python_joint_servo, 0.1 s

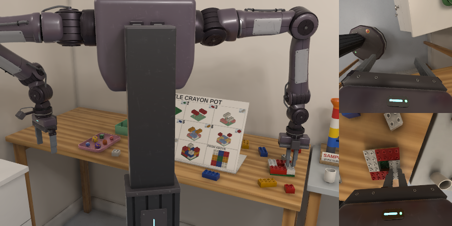R joints 46 99 -122 89 -15 8 -78, 105 -596 47, 0 1 -100, -33 -95 -1, 13. L joints 82 96 -125 127 -53 -23 -123, 232 367 134, 0 0 -100, 82 57 0, 110. Torso joints 866. Base. Camera -1033 104 663, 94 -16 -31, -17 -99 1
right.servo_j([0.799, 1.733, -2.121, 1.555, -0.258, 0.134, -1.361])
right.gripper.move(0.013)
left.servo_j([1.426, 1.682, -2.177, 2.211, -0.924, -0.408, -2.148])
left.gripper.move(0.110)
torso.move(0.866)
base.move(0.000, 0.000, 0.000)

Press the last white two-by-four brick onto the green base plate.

right.servo_j([0.794, 1.710, -2.134, 1.538, -0.238, 0.136, -1.347])
left.servo_j([1.426, 1.681, -2.177, 2.212, -0.925, -0.409, -2.146])
